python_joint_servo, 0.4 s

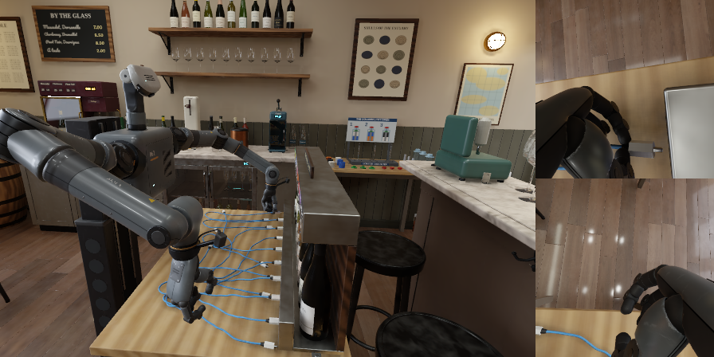R joints 26 118 -54 103 -68 60 -61, 426 -460 178, 34 50 -80, -41 -69 -60, 11, tips 17 27 107, 26 66 109, 6 43 75, -13 41 67. L joints 54 77 -84 68 -71 63 -61, 537 408 28, 26 -58 -77, 49 -61 63, 0, tips 15 -35 108, 24 -53 109, 6 -45 63, -14 -43 57. Torso joints 667. Base. Camera 601 -997 636, -7 96 -28, 100 8 2
right.servo_j([0.454, 2.053, -0.934, 1.802, -1.185, 1.045, -1.071])
right.gripper.move(0.011)
right.move_thumb(0.017, 0.027, 0.107)
right.move_index(0.026, 0.066, 0.109)
right.move_middle(0.006, 0.043, 0.075)
right.move_ring(-0.013, 0.041, 0.067)
left.servo_j([0.941, 1.347, -1.474, 1.191, -1.244, 1.105, -1.062])
left.gripper.move(0.000)
left.move_thumb(0.015, -0.035, 0.108)
left.move_index(0.024, -0.053, 0.109)
left.move_middle(0.006, -0.045, 0.063)
left.move_ring(-0.014, -0.043, 0.057)
torso.move(0.667)
base.move(0.000, 0.000, 0.000)

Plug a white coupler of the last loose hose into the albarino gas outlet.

right.servo_j([0.454, 2.050, -0.933, 1.800, -1.186, 1.048, -1.070])
right.gripper.move(0.012)
right.move_index(0.025, 0.066, 0.108)
right.move_ring(-0.013, 0.041, 0.066)
left.servo_j([0.938, 1.302, -1.456, 1.117, -1.222, 1.097, -1.095])
left.move_thumb(0.018, -0.043, 0.105)
left.move_index(0.023, -0.046, 0.106)
left.move_ring(-0.013, -0.043, 0.057)
